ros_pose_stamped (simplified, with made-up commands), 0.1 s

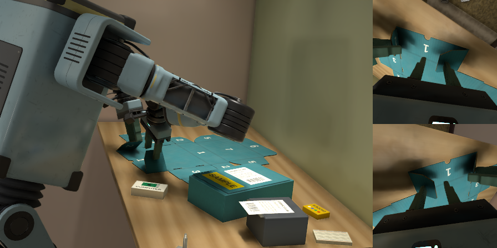R 373 -3 859, 18 34 -92, 10 93 36, 44. L 398 123 859, 5 -38 -92, 19 91 -36, 44. Base. Camera -708 -1408 1444, 63 73 -27, 77 -64 7
right_pose: {position: {x: 0.3731, y: -0.0032, z: 0.8590}, orientation: {x: 0.066, y: 0.978, z: 0.180, w: 0.078}}
right_gripper: {position: 0.0442}
left_pose: {position: {x: 0.3982, y: 0.1228, z: 0.8592}, orientation: {x: 0.089, y: 0.977, z: -0.189, w: 0.045}}
left_gripper: {position: 0.0441}
base: {forward: 0.0000, left: 0.0000, turn_left: 0.000}

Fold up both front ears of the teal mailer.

right_pose: {position: {x: 0.3660, y: -0.0369, z: 0.8623}, orientation: {x: 0.065, y: 0.984, z: 0.106, w: 0.126}}
left_pose: {position: {x: 0.4029, y: 0.1570, z: 0.8625}, orientation: {x: 0.095, y: 0.982, z: -0.126, w: 0.101}}
base: {forward: -0.0002, left: 0.0001, turn_left: 0.000}
